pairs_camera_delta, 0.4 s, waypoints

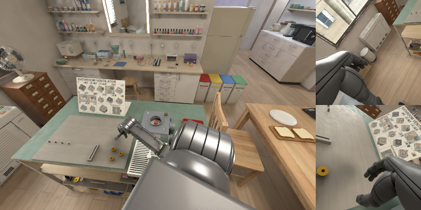R -216 186 757, 0 74 67, -67 -50 55, 38, tips 12 14 105, 20 64 106, 6 64 105, -8 34 55, -19 34 49. L -486 449 4, 0 74 67, 89 31 -35, 81, tips 13 10 103, 18 -89 104, 3 -90 105, -11 -90 102, -24 -88 86. Base. Head -62 42. Camera 757, 0 -74 -67

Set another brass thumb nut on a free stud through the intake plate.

R: position x=-76 y=+75 z=-4 rotation rx=-0.3 ry=-15.8 rz=-14.0 grip=+1 thumb thumb_x=+0 thumb_y=+0 thumb_z=+0 ring ring_x=+0 ring_y=+0 ring_z=-1 little little_x=+0 little_y=+0 little_z=-1 | L: position x=+0 y=+0 z=+0 | base forward=+0 left=+0 turn_left=+0.0 | head pan=+0.1 tilt=+0.0
